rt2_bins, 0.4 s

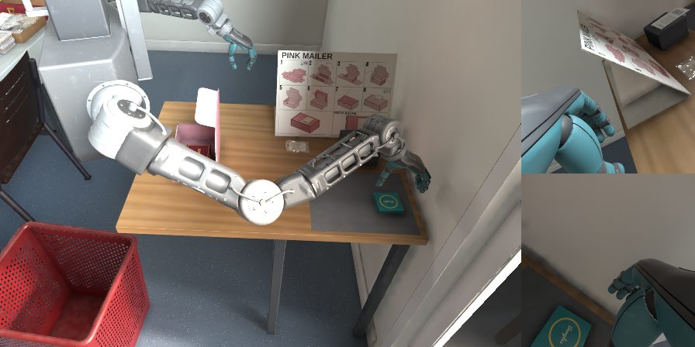R 733 -339 118, -1 0 -100, 96 -29 -1, 96, tips 15 -9 124, 21 103 125, 4 103 125, -12 104 122. L 450 304 188, -1 0 -100, -98 22 1, 36, tips 15 -22 124, 21 -72 126, 4 -72 125, -13 -72 122. Base. Camera 120 -913 861, 23 68 -70, 95 -30 2

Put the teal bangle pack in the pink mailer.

0 131 131 113 127 126 128 0 128 128 128 128 128 128 128 128 128 128 128 128 128 128 128 128 128 128 161 128 128 128 128 128 128 128 128 128 128 128 128 128 128 128
